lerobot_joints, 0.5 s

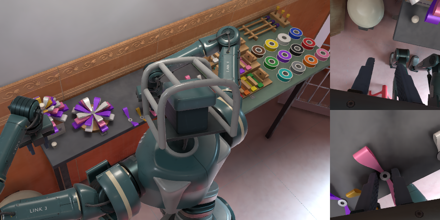R joints 114 44 -122 123 -83 68 -86, 368 -168 797, 0 0 -100, -36 -93 0, 23. L joints 131 73 -109 123 -69 100 -133, 340 305 949, 1 0 -100, -6 -100 0, 35. Torso joints 254. Base. Camera -297 422 1943, 42 -44 -79, -61 -78 11
{"right_j1.pos": 113.7, "right_j2.pos": 43.5, "right_j3.pos": -122.2, "right_j4.pos": 123.3, "right_j5.pos": -83.3, "right_j6.pos": 68.1, "right_j7.pos": -85.6, "right_grip.pos": 21, "left_j1.pos": 130.9, "left_j2.pos": 72.9, "left_j3.pos": -109.1, "left_j4.pos": 123.3, "left_j5.pos": -69.4, "left_j6.pos": 100.1, "left_j7.pos": -132.8, "left_grip.pos": 32, "t1.pos": 254.2, "forward.pos": 0.0, "left.pos": 0.0, "turn_left.pos": 0.0}

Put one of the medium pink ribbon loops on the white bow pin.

{"right_j1.pos": 113.0, "right_j2.pos": 43.3, "right_j3.pos": -122.5, "right_j4.pos": 123.1, "right_j5.pos": -84.0, "right_j6.pos": 67.7, "right_j7.pos": -85.3, "right_grip.pos": 15, "left_j1.pos": 130.9, "left_j2.pos": 72.9, "left_j3.pos": -109.1, "left_j4.pos": 123.3, "left_j5.pos": -69.4, "left_j6.pos": 100.1, "left_j7.pos": -132.8, "left_grip.pos": 32, "t1.pos": 254.2, "forward.pos": -0.1, "left.pos": 0.0, "turn_left.pos": 0.0}
